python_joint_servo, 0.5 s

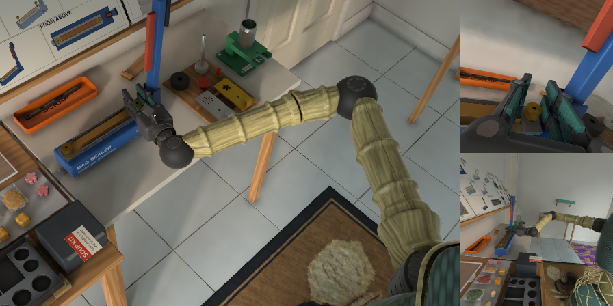R joints 89 56 80 108 -1 78 99, 916 -381 104, 89 -44 -9, -44 -90 0, 29. Torso joints 452. Base. Camera 306 359 1172, 22 -55 -81, -86 -50 10
arm.servo_j([1.554, 0.973, 1.393, 1.880, -0.018, 1.359, 1.737])
arm.gripper.move(0.029)
torso.move(0.452)
base.move(0.000, 0.000, 0.000)

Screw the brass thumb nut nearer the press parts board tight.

arm.servo_j([1.558, 1.078, 1.387, 1.950, -0.069, 1.104, 1.728])
arm.gripper.move(0.028)
base.move(0.000, 0.000, 0.001)
